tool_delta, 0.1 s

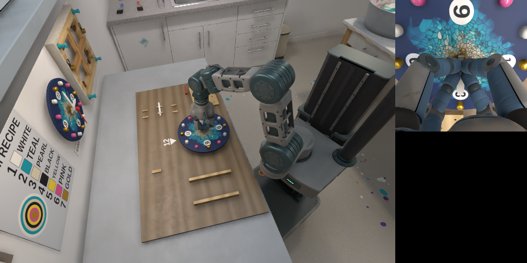R -20 763 653, 0 100 1, -84 0 54, 5, tips 0 -11 157, 11 0 157, 0 13 159, -15 0 159. Base. Camera 839, -5 77 63, 100 6 0

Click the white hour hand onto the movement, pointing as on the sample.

R500500516501500500495t500519488i474500482m500468479r531500480 B500500500
